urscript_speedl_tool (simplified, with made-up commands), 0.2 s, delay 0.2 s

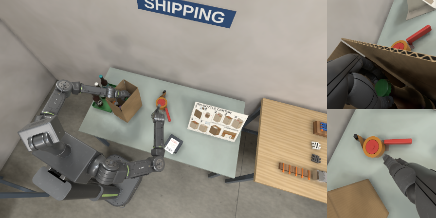R -103 1311 576, -74 35 58, 52 84 15, 25, tips 46 87 63, 22 120 81, 4 129 86, -15 122 82, -34 103 72. L -292 1374 691, 0 100 0, -88 0 -48, 22, tips 12 -23 104, 20 -58 105, 5 -57 105, -8 -36 47, -18 -35 43. Base. Camera 2370, 0 91 40, 100 0 0

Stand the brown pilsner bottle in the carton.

right: speedl(in_tool([0.000, 0.000, 0.000, 0.00, 0.00, 0.00]), a=5)
right: rq_move(176)
right: set_thumb([0.000, 0.000, 0.000])
right: set_index([0.000, 0.000, 0.000])
right: set_middle([0.000, 0.000, 0.000])
right: set_ring([0.000, 0.000, 0.000])
right: set_little([0.000, 0.000, 0.000])
left: speedl(in_tool([-0.002, 0.003, 0.025, 0.00, 0.00, 0.00]), a=5)
left: rq_move(234)
left: set_thumb([0.000, 0.000, 0.000])
left: set_index([0.000, 0.000, 0.000])
left: set_middle([0.000, 0.000, 0.000])
left: set_ring([0.000, 0.000, 0.000])
left: set_little([0.000, 0.000, 0.000])
set_base([0.000, 0.000, 0.00])
